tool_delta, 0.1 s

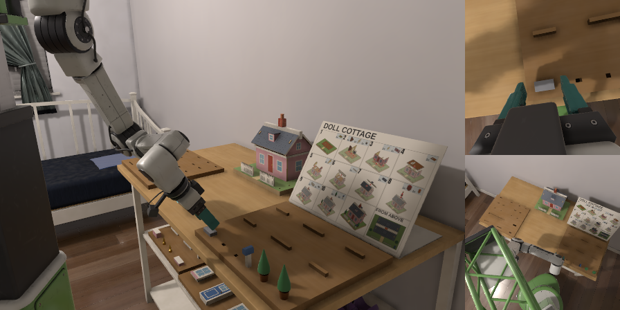R -87 450 885, 49 82 30, 53 0 -85, 64. Base. Camera 1314, -1 29 96, 100 3 0

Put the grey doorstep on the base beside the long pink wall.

R496501503500500500500 B500500500
